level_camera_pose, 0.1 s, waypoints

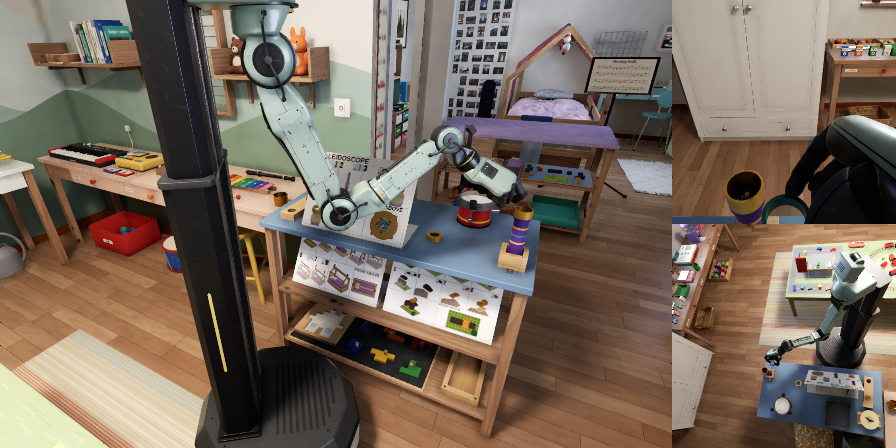R 470 428 975, 38 82 43, 70 4 -71, 22, tips 23 27 129, 23 83 131, 8 54 76, -13 52 68. Base. Camera 665, -1 46 89, 100 2 0
R618607494538582543570504429022t500500500i500500500m500500500r500500500 B500500500

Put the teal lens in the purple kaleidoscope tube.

R623608491537582544573504431007t500506497i501493497 B501500500
